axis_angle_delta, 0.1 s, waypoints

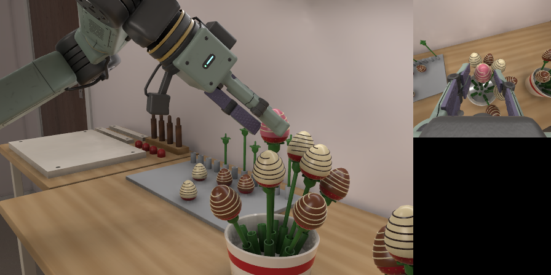R 619 -425 255, 72 -25 -65, -33 -94 0, 48. Base. Camera 241 -784 358, 60 76 -24, 78 -62 -1

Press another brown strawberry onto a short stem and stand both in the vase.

position: 0.0 0.0 0.0; rotation: 0.11 0.33 0.94 0.7; gripper: 5.0
base: -0.1 0.0 0.0
